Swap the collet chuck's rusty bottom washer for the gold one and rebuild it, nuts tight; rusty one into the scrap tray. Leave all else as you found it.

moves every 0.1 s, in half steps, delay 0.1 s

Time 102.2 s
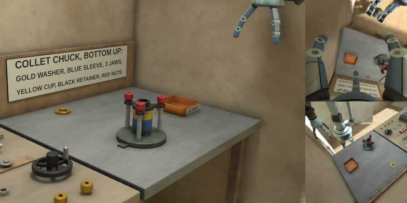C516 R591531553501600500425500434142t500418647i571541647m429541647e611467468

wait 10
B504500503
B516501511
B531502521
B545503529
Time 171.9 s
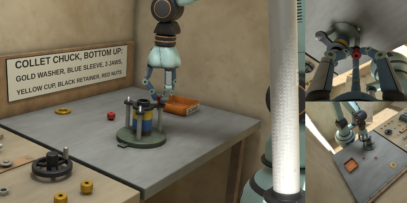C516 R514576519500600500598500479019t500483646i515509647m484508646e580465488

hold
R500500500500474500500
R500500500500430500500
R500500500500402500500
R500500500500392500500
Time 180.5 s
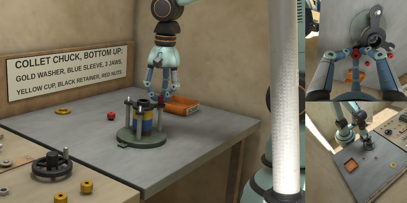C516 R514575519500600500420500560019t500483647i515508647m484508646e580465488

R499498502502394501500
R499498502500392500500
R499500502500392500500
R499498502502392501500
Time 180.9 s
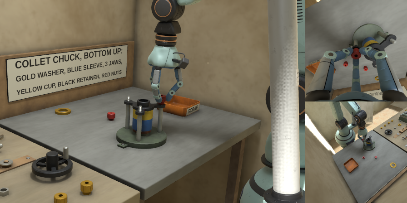C516 R514575519500600500404500473019t500483647i515508647m484509646e580465488

R499498502502392501500
R497500501500392500500
R497498501500392500500
R497498501500394500500
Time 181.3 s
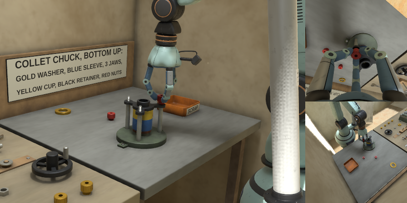C516 R514575519500600500445500416019t500483647i515508647m484509646e580465488

R497500501500392500500
R497498501500392500500
R497498501499394502500
R498498499499394502500
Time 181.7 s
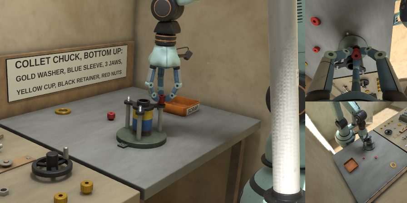C516 R514575519501600500532500405019t500483646i515509647m484509646e580465488

R498498499502398501500
R498500499502438501500
R500500500500478500500
hold
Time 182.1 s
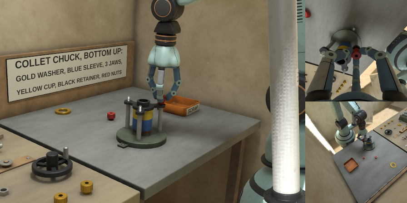C516 R514575519500600500579500439019t500483646i515509647m484509646e580465488

hold
R500498500499504502500t500508496i490494495m510495495
R500500500499514502500t500503499i496498499m503498499
R500500500500552500500t500499500i501501500m499500500
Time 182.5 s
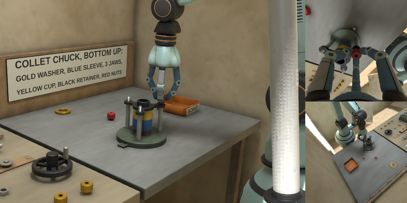C516 R514575519500600500579500439019t500483646i515509647m484509646e580465488

R498500499500590500500t500497500i503502500m497501500
R498500499500606500500t500495500i504503500m496502500
R500500500498608499500
R500500500498610499500m499500500
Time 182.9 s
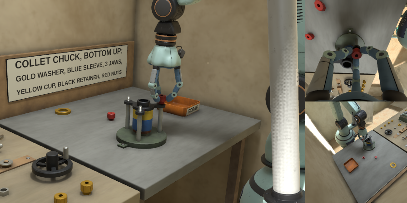C516 R514575519500600500534500406026t500480647i519510647m482511646e580465488

R500500500500610500500
R500500500500610500500m501500500
R500500500500610500500i500500499m500501500
R500500500498610499500
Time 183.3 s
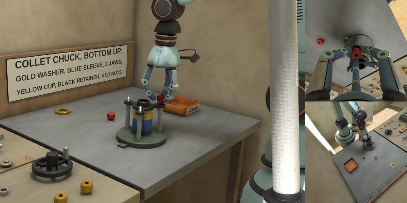C516 R514575519500600500453500412030t500477647i520512647m480511646e580465488

R500500500498610499500m499500500
R500500500500612500500t500499500
R500500500500610500500
R500500500500610500500
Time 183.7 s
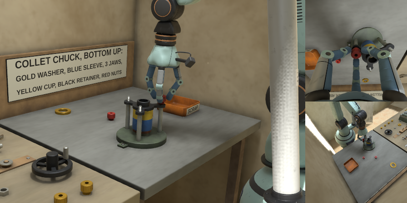C516 R514575519500600500401500486030t500477647i520512646m480511647e580465488

R500500500500608500500
R500500500498608499500
R500500500498610499500
R500500500500612500500
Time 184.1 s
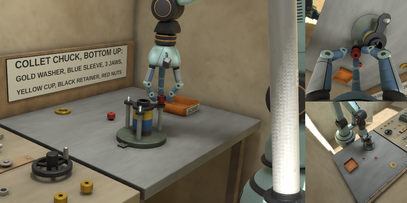C516 R514575519500600500416500554031t500477647i520512646m480511647e580465488

R500500500500610500500
R500500500500608500500
R500500500500610500500
R500500500500610500500
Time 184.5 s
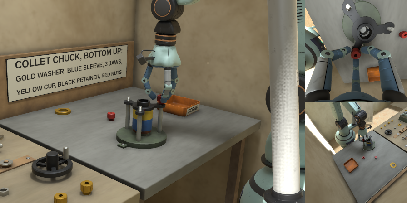C516 R514575519500600500484500599031t500477647i520512646m480511647e580465488

R500500500500610500500
R500500500500610500500
R500500500500612500500
R500500500500610500500
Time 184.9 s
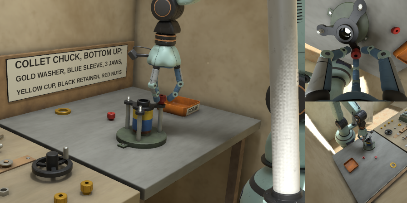C516 R514575519500600500562500578031t500477647i520512646m480511647e580465488

R500500500500610500500
R500500500500608500500
R500500500500602500500
R500500500500564500500
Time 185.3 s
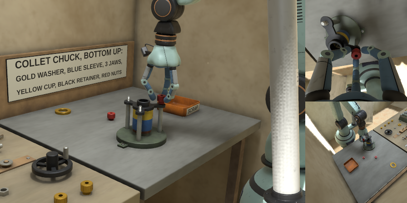C516 R514575519500600500600500507031t500477647i520512646m480511647e580465488

R500500500500522500500
hold
hold
R500500500500498500500t500505500i496498500m504498500
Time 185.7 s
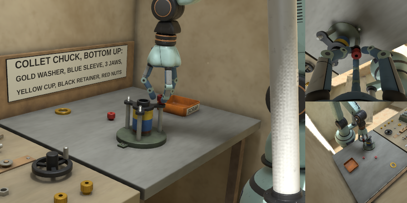C516 R514575519500600500598500479031t500477647i520512646m480511647e580465488

R500500500500494500500
R500500500500482500500t500505500i496498500m504498500
R500500500500468500500t500505500i496497500m504498500
R500500500500438500500t500505500i500499500m501500500
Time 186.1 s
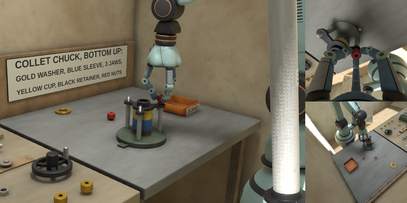C516 R514575519500600500600500492023t500482647i516510647m482509647e580465488

R500500500500408500500t500503498i497497498m505498498
R501500498500394500500t500507496i491494495m511495495
R503502499500394500500t500510494i486492492m516492491
R502500501500392500500m515493492
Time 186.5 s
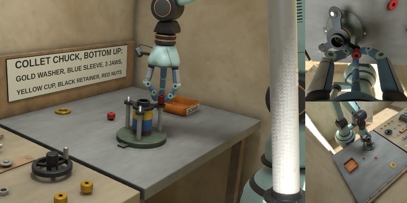C516 R514575519500600500585500553021t500483646i516509646m483508647e580465488

R502500501500392500500
R502498501502390501500t500510495m514495493
R501498503502392501500i487494494
R499498502500394500500
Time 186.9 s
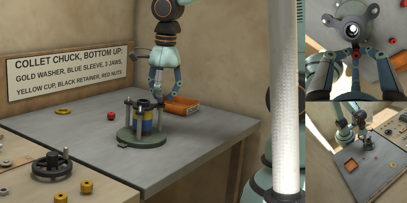C516 R514575519500600500519500598020t500483646i516508646m483508646e580465488

R499498502500392500500
R501498503500392500500
R501498503500390500500
R499498502500390500500
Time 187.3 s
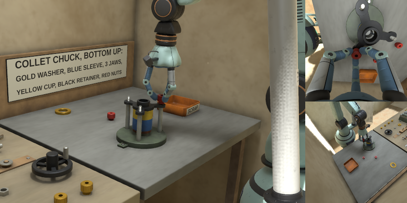C516 R514575519500600500442500582020t500483646i516509646m483508646e580465488

R499498502500392500500
R499498502502394501500m515496493
R499498502502392501500
R499498502500392500500
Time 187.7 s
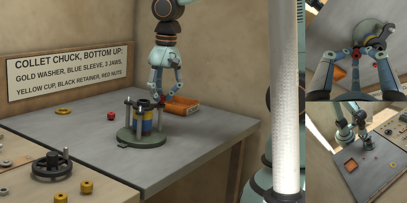C516 R514575519500600500400500504020t500483646i516509646m484508646e580465488

R497498501500392500500
R497498501500394500500
R497498501500392500500
R497498501500392500500i486495493
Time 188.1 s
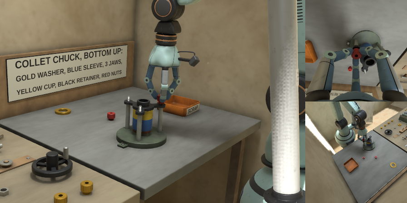C516 R514575519500600500422500437020t500483646i516508646m484508646e580465488

R498498499502392501500
R498498499501394503500
R498498499500392500500
R498498499500392500500
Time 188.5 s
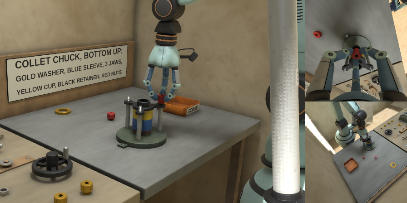C516 R514575519500600500502500400020t500483646i516509646m484508646e580465488

R498498499500392500500
R498498499500394500500
R501498498500400500500
R501498498502436501500
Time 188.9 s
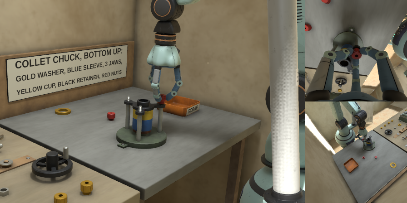C516 R514575519500600500573500431020t500483646i516509646m484508646e580465488

hold
hold
hold
R501500498498504499500t500505498i492497497m508498497
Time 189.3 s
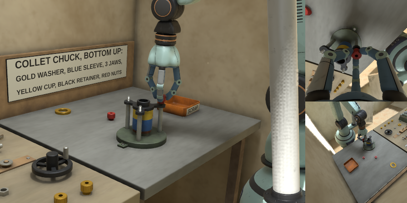C516 R514575519500600501579500439020t500483646i516509646m484508646e580465488

R501500498498514499500t500499500i499500500m501500500
R501498498500548500500t500498500i502501500m498501500
R501500498500582500500t500497500i503502500m497502500
R500500500500600500500
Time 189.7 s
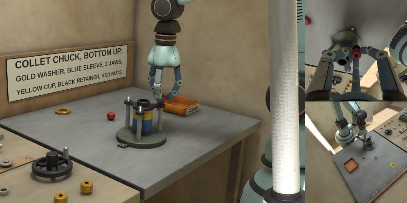C516 R514575519500600500554500416024t500480646i518510646m482510646e580465488

R499500502500602500500m498501500
R500500500500602500500
R500500500500602500500t500498500
R500500500500602500500m500501500
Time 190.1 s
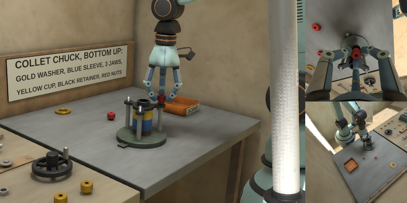C516 R514575519500600500480500402028t500479646i519511646m481511646e580465488

R500500500500604500500
R500500500498602499500i501501500
R500500500498604499500t500499500m499500500
R500500500500602500500
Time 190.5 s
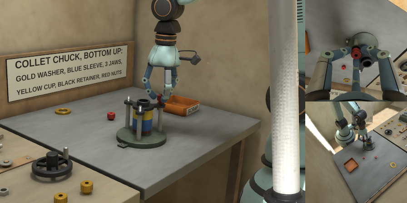C516 R514575519500600500423500437029t500478646i520511646m481511646e580465488

R500500500500602500500
R500500500500602500500
R500500500500602500500
R500500500500602500500
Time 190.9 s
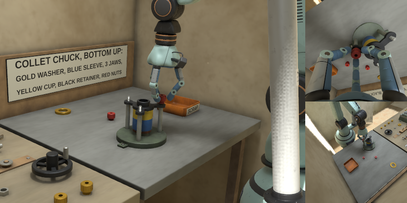C516 R514575519500600500400500508031t500477646i520512646m480511646e580465488

R500500500500596500500
R500500500500560500500
hold
hold
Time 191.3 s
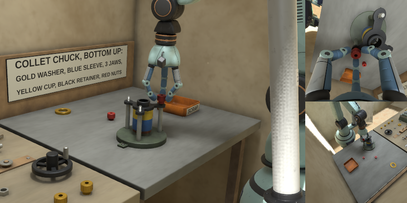C516 R514575519500600500420500560031t500477646i520512646m480511646e580465488

hold
R500500500500498500500t500504500i496498500m504498500
R500500500500494500500
R500500500500484500500t500504500i496498500m504498500
R500500500500468500500t500504500i496498500m504498500
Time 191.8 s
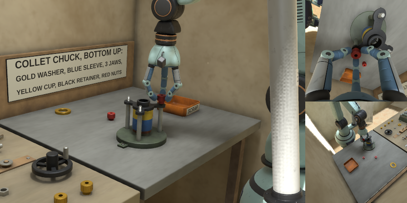C516 R514575519500600500419500558025t500480646i518511647m482510646e580465488

R500500500500440500500t500499500i496497500m502499500
R500500500500416500500t500501500i499499500
R499500502500404500500t500504498i495496497m507497497
R500500500500400500500t500509496i490493494m512495494
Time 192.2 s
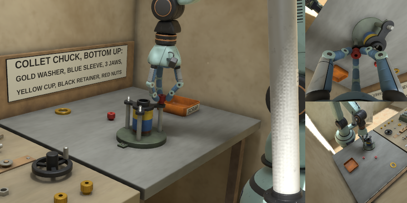C516 R514575519500600500402500520023t500480647i516510647m483509647e580465488

R500500500500402500500t500512495i487491492m514493492
R500500500500402500500t500511495
R500498500500400500500
R500498500500400500500i488491493m512494494
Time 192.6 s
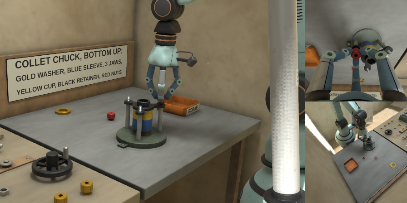C516 R514575519500600500414500448019t500482646i515509646m485508646e580465488

R500500500500400500500
R500498500500402500500
R500498500502402501500
R500498500501402503500
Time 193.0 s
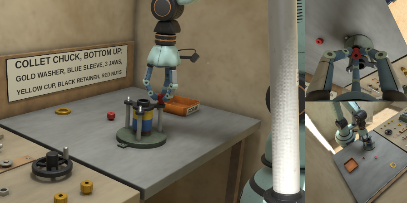C516 R514575519500600500473500404019t500482646i515509646m485508646e580465488

R500498500500402500500
R499496502500400500500
R499496502500402500500
R500496500500410500500
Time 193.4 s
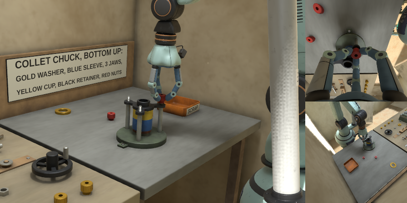C516 R514574519500600500546500411019t500482646i515509646m485509646e580465488

R500498500500442500500
hold
Rt500508497i489492494m509493495
Rt500506497i492493495m507494496
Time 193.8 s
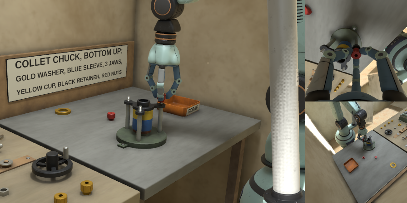C516 R514574519500600500579500439019t500482646i515509646m485509646e580465488

hold
hold
R500498500t500507497
R500488500
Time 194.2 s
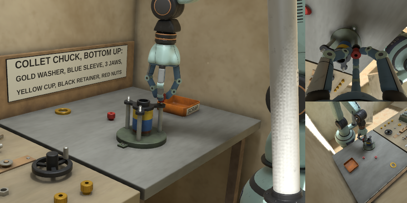C516 R514574519500600500579500439020t500481646i516509646m485508646e580465488

R498472503500502500500
R492454512500516500500
R485446526500534500500
R469464552500550500500
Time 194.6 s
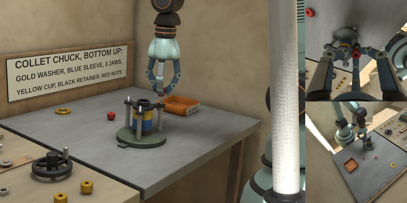C516 R513567521500600500574500432020t500481646i516508646m485508646e582465487

R450488575500558500500t500509496i489493494m509494495
R444500585500562500500t500510496i488493494m510493495
R445502586500562500500t500511495i487492493m511493494
R447500587500562500500
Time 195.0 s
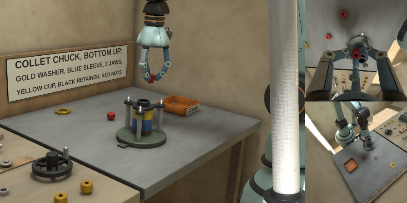C516 R504564535500600499543499410020t500481646i515508646m485508646e572467493

R448504586502562501500
R451524578503562499500
R456546567501562498500
R472572544502562501500
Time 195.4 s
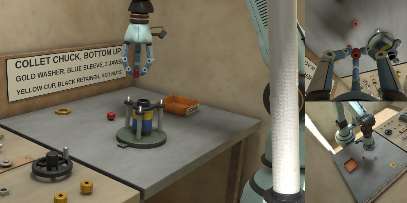C516 R491567555501600499491499400019t500481646i515508646m485508646e555477507

R489592516502562501500
R499602502502562501500
R500598500502558501500
R500588500500546500500
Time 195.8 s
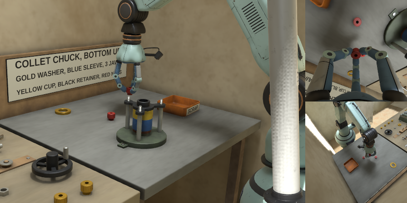C516 R489584559500600500452500412019t500481646i515508646m485508646e549482511

R501572498500530500500
R501550498502516501500
R501526498
R501512498500500500500t500509497i490493495m508494496
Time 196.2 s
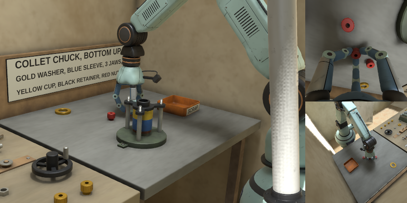C516 R489600559500600500431500427019t500481646i515508646m485508646e544487515

Rt500507497i492494496m506495497
hold
hold
Rt500506498i494495497m505496498
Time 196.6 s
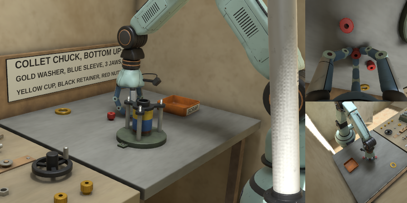C516 R489602559500600500431500427020t500481646i515509646m485508646e544487516

Rt500502499i498498499m502499499
Rt500499500i501501500m499501500
Rt500497500i503502500m497502500
Rt500495500i504502500m496502500
Rt500485500i513507500m487507500
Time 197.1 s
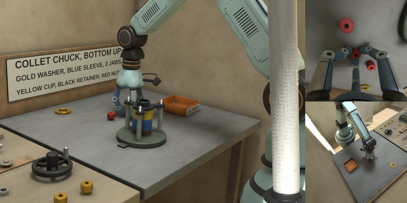C516 R489602559500600500431500427023t500480646i517510646m483509646e544487516

Rt500488500i511506500m489507500
Rt500492500i508505500
hold
hold
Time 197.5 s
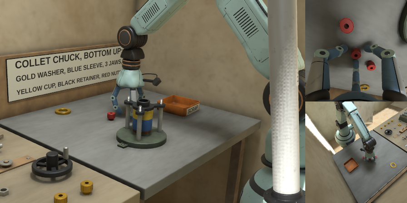C516 R489602559500600500431500427049t500467646i528516646m472516646e544487516

hold
hold
R500494500
R500474500
R500450500500498500500
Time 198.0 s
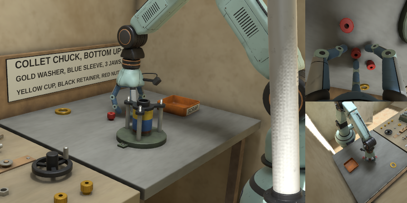C516 R489601559500600500431500427050t500467646i529516646m471516646e544487515

R500424500500492500500
R500404500500486500500
R499396497500478500500
R501400491500472500500
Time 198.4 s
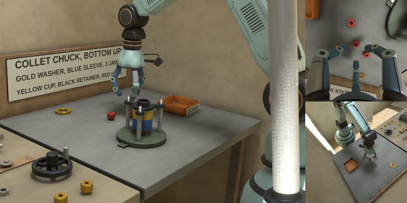C516 R489583559500600500437500422050t500467646i529516646m471516646e549482511

R510416465498472499500
R518438435498472499500
R524468412500470500500
R526490403500470500500
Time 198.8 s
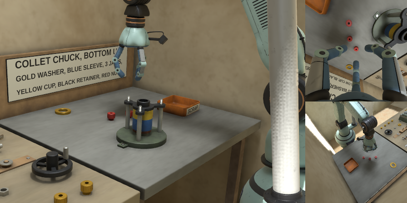C516 R492566549500600500456500410050t500467646i529516646m471516646e558475503

R525498401498472499500
R526500399498472499500
R528502400498472499500
R526508403498474499500
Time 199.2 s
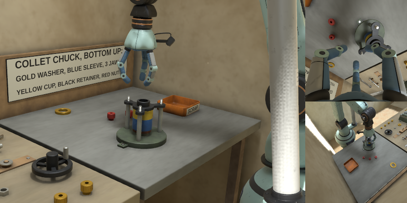C516 R497566527500600500476500403050t500467646i529516646m471516646e568469494

R518532432498484499500
R511554464498494499500
R503552485
R501534496
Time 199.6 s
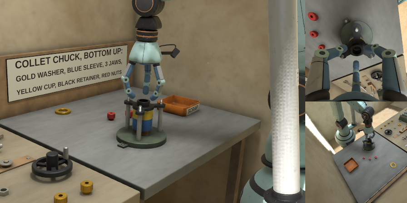C516 R501574514501600500486500401050t500467646i529516646m471516646e573467491

R500516500
hold
hold
Rt500505500i496498500m504498500
hold
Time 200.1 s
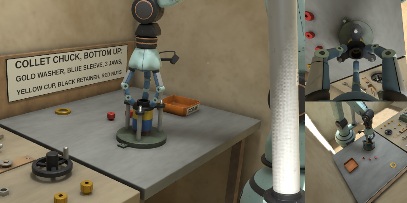C516 R501577514501600500486500401050t500467646i529516646m471516646e570468491

Ri496498500
Rt500505500i496498500m504498500
Ri496498500m504498500
Rt500504500i496498500m504498500
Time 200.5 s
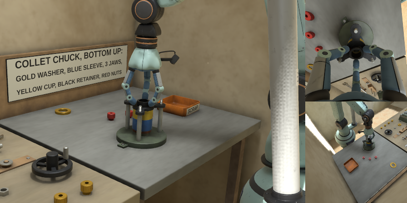C516 R501577514500600500486500401039t500473646i524514646m476514646e570468491

Rt500499500i499499500m504498500
Rt500499500i501500500m504498500
Rt500507498i491495497m508495497
Rt500515495i482490492m516491492
R500498500t500512495i485491493m513492493
R500486500t500512495i484490492m515491492
